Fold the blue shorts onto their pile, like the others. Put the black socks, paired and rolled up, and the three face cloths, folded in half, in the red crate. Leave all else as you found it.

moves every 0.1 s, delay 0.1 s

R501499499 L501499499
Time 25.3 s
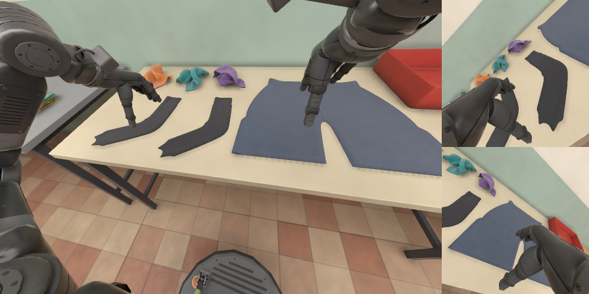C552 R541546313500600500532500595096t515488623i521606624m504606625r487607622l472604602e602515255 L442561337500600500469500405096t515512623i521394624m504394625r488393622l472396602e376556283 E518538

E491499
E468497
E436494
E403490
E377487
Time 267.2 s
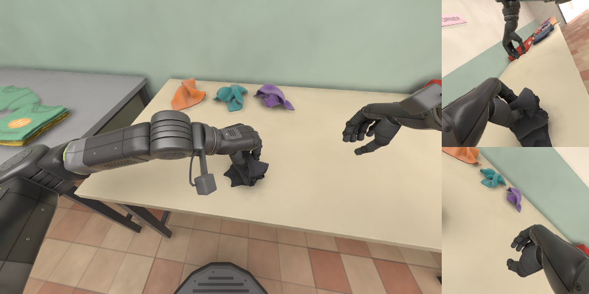C549 R581565309500600500502500600025t515527624i521567625m504567625r487568621l472569610e635546234 L521579308538591515415541467006t517468625i522447626m505449627r488453622l472451609e406567290 E500534

L506501504503500491500e499515496
L507501504504500489500
L506506504504500488500
L504509503505499487500
L501513500505499488500
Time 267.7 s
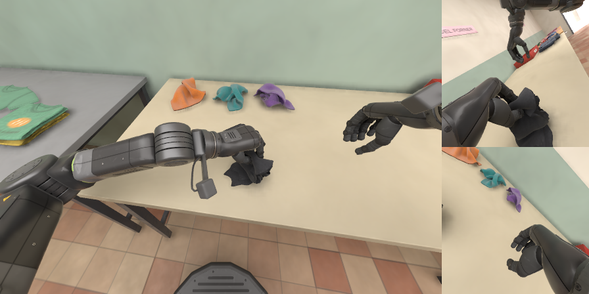C549 R581565309500600500502500600025t515527624i521567625m504567625r487568621l472569610e635545234 L525580311553582520423557470006t517468625i522447627m505449627r488453622l472451609e405578286 E500534

L498515498504500490500
L493514496503500492500
L489513495503500494500
L488510495
L488509495
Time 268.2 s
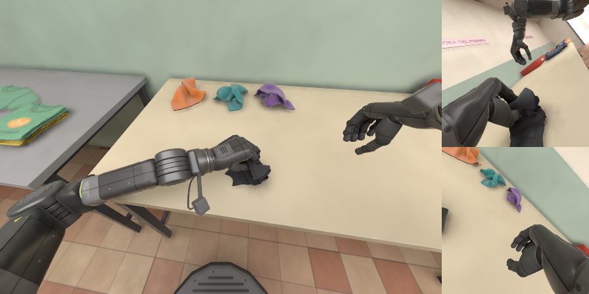C549 R581565309500600500502500600025t515527624i521567625m504567625r487568621l472569610e635545234 L522588310565572525433569474006t517468625i522446627m505449628r488453622l472451609e400589278 E500534

L490507495
L492506496
L495503498
hold
hold
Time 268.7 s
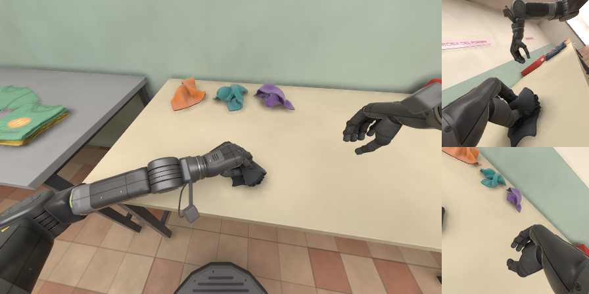C549 R581565309500600500502500600025t515527624i521567625m504567625r487568621l472569610e635545234 L519590308565572525433569474006t517468625i522446627m505448628r488453622l472451609e396589275 E500534

hold
L502492501498500503500
L505482503497500506500
L508473504496500509500
L508468505496500511500
L505463506496500511500
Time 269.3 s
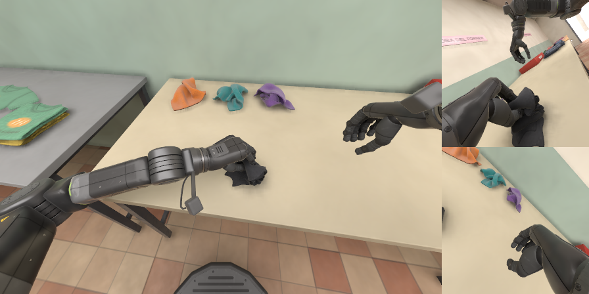C550 R581565309500600500502500600025t515527624i521567625m504567625r487568621l472569610e635545234 L521583310557579521427561471006t517468625i522446627m505448628r488453622l473451609e401577284 E500534

L502461506496500511500
L499460507496500510500
L498460507496500510500
L496463507496500509500e509458509
L494466506497500508500
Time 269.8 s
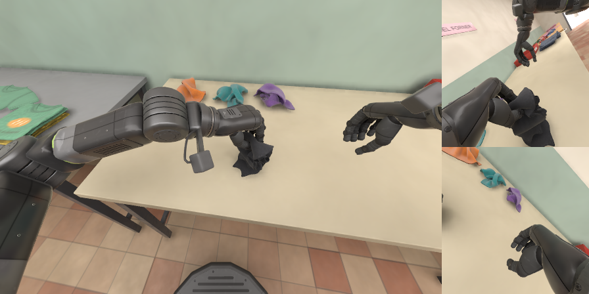C550 R581565309500600500502500600025t515527624i521567625m504567625r487568621l472569610e635545234 L521562314540591515416542467006t517468625i522447627m505449627r488453622l473451609e407554293 E500534

L492471505498500507500
L493476504498500506500
L496485502
L498494500
hold
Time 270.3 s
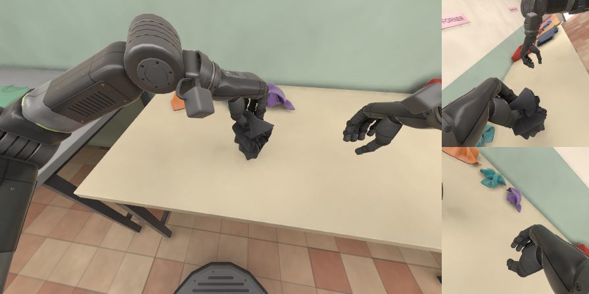C550 R581565309500600500502500600025t515527624i521567625m504567625r487568621l472569610e635545234 L519553316532594512413534466006t517468625i522447626m505449627r488453622l472451609e409546293 E500534

L498499499500500500500
hold
L499499499
R499497499 L499497499
R499492498501500500500e500497499 L499492498e504500500
R499484498e499491499 L499484497501500500500e506498498
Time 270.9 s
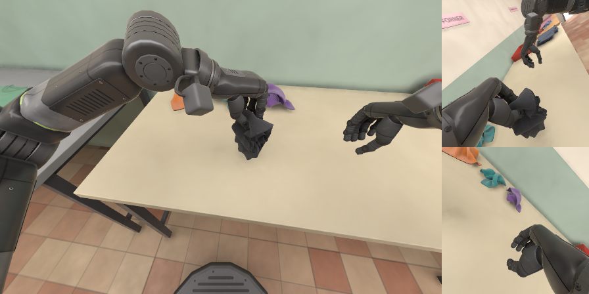C549 R581565309500600500502500600025t515527624i521567625m504567625r487568621l472569610e635546234 L518552316532594512413534466006t517468625i522447626m505449627r488453622l473451609e410546294 E500534

R499478497501500500500e499485499 L500478496e508493495
R499473497e498481500 L500473497e508487493
R499470498e497479502 L499470499e508484493
R499473500e497480502 L499473500e507484493
R499477500e498480499 L499478500e505484493
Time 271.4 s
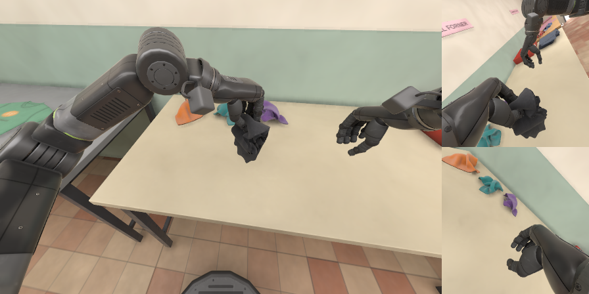C545 R581566318500600501502499600025t515527624i521567625m504567625r487568621l472569610e634551244 L519554324532594513413535466006t517468625i522447626m505449627r488453622l472451609e414554300 E500534

R499479500e498481499 L499480499e504483493
R499478499e498482499 L498479499e504484493
R499478499e498482499 L499478499e505483493
R499479499e498481499 L499479499e505483493
R499478500e498481499 L499478500e505482494
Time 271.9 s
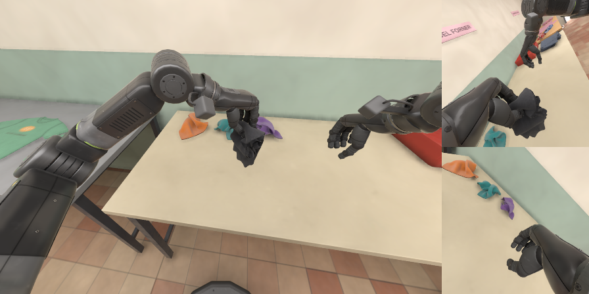C541 R581570326500600501502499600025t515527624i521567625m504567625r487568621l472569610e633556252 L519558333532594513413534466006t517468625i522447626m505449627r488453622l472451609e416561304 E500534

R499478500e497482501 L499478500e505483494
R499478500e497483501 L499479500e505484495
R499481500e497485501 L499481500e505485495
R499481500e497486501 L499482500e506487495
R499485499e497486500 L499485500e505489495
